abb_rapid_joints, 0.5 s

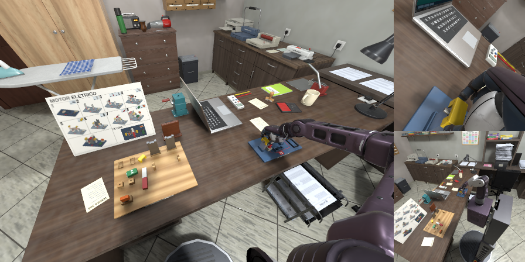R joints 92 77 -122 82 100 -23 -7, 490 -446 87, 1 1 -100, 99 11 1, 18, tips 11 18 104, 13 60 105, 5 38 53, -9 36 47, -19 35 43. Torso joints 661. Base. Head -13 46. Camera 126 -19 614, 68 -15 -72, -22 -98 0
MoveAbsJ [91.8,76.6,-121.7,81.7,100.3,-23.1,-6.8], vmax, fine, tool0;
g_MoveTo 17.8;
Set_thumb [11.0,18.4,103.8];
Set_index [13.5,59.9,105.0];
Set_middle [5.3,37.9,52.8];
Set_ring [-8.9,35.9,47.2];
Set_little [-18.5,35.1,42.9];
Set_torso [660.6];
Set_base [0.0,0.0,0.0];
Set_head [-12.5,45.8];

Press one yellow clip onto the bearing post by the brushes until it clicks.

MoveAbsJ [90.5,76.0,-121.6,80.9,101.6,-22.6,-7.9], vmax, fine, tool0;
g_MoveTo 2.7;
Set_thumb [17.5,55.8,87.1];
Set_index [18.4,24.1,88.2];
Set_middle [5.3,37.9,52.7];
Set_ring [-9.1,36.2,47.1];
Set_little [-18.2,35.1,42.8];
Set_torso [659.6];
Set_base [-0.1,0.0,0.0];
